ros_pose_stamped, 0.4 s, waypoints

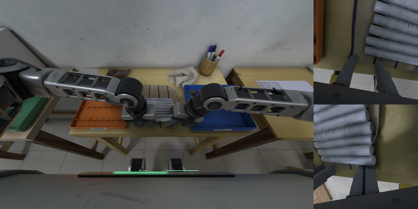R 295 -66 20, 1 44 -90, 0 -90 -44, 2. L 290 51 22, -1 -9 -100, 0 -100 9, 38. Base. Head 0 56. Camera 111 0 441, 56 0 -83, 0 -100 0
right_pose: {position: {x: 0.2949, y: -0.0663, z: 0.0198}, orientation: {x: -0.974, y: 0.003, z: -0.002, w: 0.227}}
right_gripper: {position: 0.0018}
left_pose: {position: {x: 0.2902, y: 0.0509, z: 0.0219}, orientation: {x: 0.999, y: -0.002, z: -0.003, w: 0.046}}
left_gripper: {position: 0.0381}
base: {forward: 0.0000, left: 0.0000, turn_left: 0.000}
head: {pan: -0.001, tilt: 0.980}

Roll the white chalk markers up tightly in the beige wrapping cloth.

right_pose: {position: {x: 0.2941, y: -0.0639, z: 0.0172}, orientation: {x: -0.964, y: 0.003, z: -0.002, w: 0.265}}
right_gripper: {position: 0.0000}
left_pose: {position: {x: 0.2887, y: 0.0491, z: 0.0155}, orientation: {x: 1.000, y: -0.002, z: -0.002, w: 0.000}}
head: {pan: -0.003, tilt: 0.978}
